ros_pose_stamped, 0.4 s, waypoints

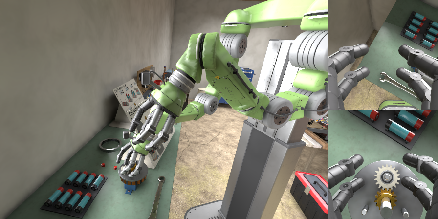R 639 -1 92, 56 7 -82, 13 -99 0, 52, tips 18 -34 146, 18 34 146, -18 34 146, -18 -37 147. L 620 199 347, 57 0 -82, 0 -100 0, 39, tips 19 28 146, 18 -28 147, -18 -28 147, -18 28 146. Base. Camera 699 562 564, -32 -87 -36, -94 32 8
right_pose: {position: {x: 0.6387, y: -0.0012, z: 0.0916}, orientation: {x: -0.953, y: -0.063, z: -0.297, w: 0.019}}
right_gripper: {position: 0.0519}
right_thumb: {thumb_x: 0.0184, thumb_y: -0.0338, thumb_z: 0.1464}
right_index: {index_x: 0.0184, index_y: 0.0341, index_z: 0.1463}
right_middle: {middle_x: -0.0184, middle_y: 0.0342, middle_z: 0.1461}
right_ring: {ring_x: -0.0184, ring_y: -0.0365, ring_z: 0.1470}
left_pose: {position: {x: 0.6199, y: 0.1992, z: 0.3469}, orientation: {x: 0.955, y: 0.001, z: 0.298, w: 0.001}}
left_gripper: {position: 0.0395}
left_thumb: {thumb_x: 0.0185, thumb_y: 0.0278, thumb_z: 0.1463}
left_index: {index_x: 0.0184, index_y: -0.0277, index_z: 0.1468}
left_middle: {middle_x: -0.0184, middle_y: -0.0281, middle_z: 0.1466}
left_ring: {ring_x: -0.0184, ring_y: 0.0276, ring_z: 0.1462}
base: {forward: 0.0000, left: 0.0000, turn_left: 0.000}

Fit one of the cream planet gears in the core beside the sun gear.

right_pose: {position: {x: 0.6473, y: -0.0107, z: 0.1249}, orientation: {x: -0.958, y: -0.049, z: -0.282, w: 0.017}}
right_gripper: {position: 0.0619}
right_thumb: {thumb_x: 0.0184, thumb_y: -0.0388, thumb_z: 0.1464}
right_index: {index_x: 0.0184, index_y: 0.0391, index_z: 0.1463}
right_middle: {middle_x: -0.0184, middle_y: 0.0392, middle_z: 0.1461}
right_ring: {ring_x: -0.0184, ring_y: -0.0385, ring_z: 0.1460}
left_pose: {position: {x: 0.6206, y: 0.1988, z: 0.3466}, orientation: {x: 0.955, y: 0.000, z: 0.298, w: 0.001}}
left_index: {index_x: 0.0184, index_y: -0.0276, index_z: 0.1468}
left_middle: {middle_x: -0.0184, middle_y: -0.0280, middle_z: 0.1472}
left_ring: {ring_x: -0.0184, ring_y: 0.0279, ring_z: 0.1462}
base: {forward: -0.0001, left: 0.0000, turn_left: 0.000}
